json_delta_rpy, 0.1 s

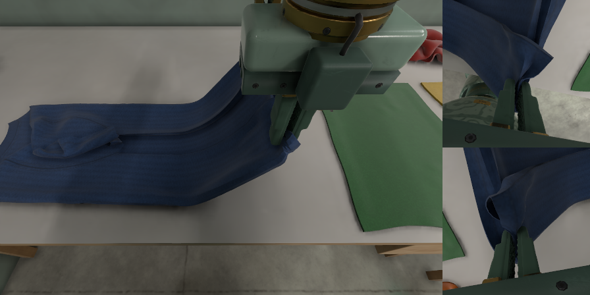R 595 -71 982, -1 -1 -100, -1 100 -1, 6. L 383 -72 987, 1 0 -100, 0 -100 0, 6. Base. Head 0 54. Camera 234 0 1165, 58 0 -81, 0 -100 0

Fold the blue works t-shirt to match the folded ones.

{"right": {"position": {"x": -0.1, "y": 11.2, "z": 9.3}, "grip": 0.03}, "left": {"position": {"x": -0.2, "y": 11.2, "z": 9.3}, "grip": 0.04}}
